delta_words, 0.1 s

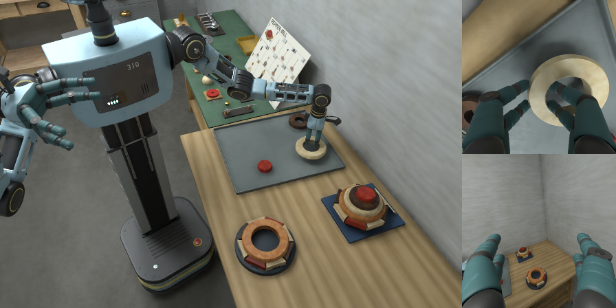R -296 376 475, 99 7 -13, -14 11 -98, 112, tips 19 -66 131, 19 66 131, -19 66 131, -19 -66 131. L 322 931 971, 1 100 0, -30 1 -95, 25, tips 18 20 130, 19 -21 130, -19 -21 131, -19 22 130. Base. Camera 984, -1 72 69, 100 2 0

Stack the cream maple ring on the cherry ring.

R right 0 tipaway 0 L up 2 near 1 tipaway 0 close 15t501485494i500524490m500526488r500475489 B500500500
